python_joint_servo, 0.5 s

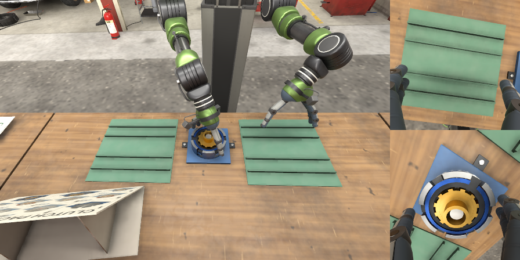R joints -25 4 84 18 -51 153, 501 8 56, 1 3 -100, -70 -72 -2, 126, tips 0 -78 144, 12 78 145, -12 77 145. L joints 22 -16 111 43 -84 74, 429 273 106, 33 7 -94, 23 -97 1, 126, tips 0 84 140, 12 -83 141, -12 -83 141. Torso joints 818. Base. Camera 885 67 588, -60 -16 -78, -21 98 -4
right.servo_j([-0.436, 0.074, 1.471, 0.322, -0.884, 2.663])
right.gripper.move(0.126)
right.move_thumb(0.000, -0.078, 0.144)
right.move_index(0.012, 0.078, 0.145)
right.move_middle(-0.012, 0.077, 0.145)
left.servo_j([0.388, -0.280, 1.933, 0.753, -1.469, 1.286])
left.gripper.move(0.126)
left.move_thumb(0.000, 0.084, 0.140)
left.move_index(0.012, -0.083, 0.141)
left.move_middle(-0.012, -0.083, 0.141)
torso.move(0.818)
base.move(0.000, 0.000, 0.000)

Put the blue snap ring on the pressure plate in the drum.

right.servo_j([-0.475, 0.076, 1.501, 0.179, -0.906, 2.852])
right.gripper.move(0.106)
right.move_thumb(0.000, -0.058, 0.146)
right.move_index(0.012, 0.071, 0.147)
right.move_middle(-0.012, 0.056, 0.147)
left.move_middle(-0.012, -0.084, 0.141)
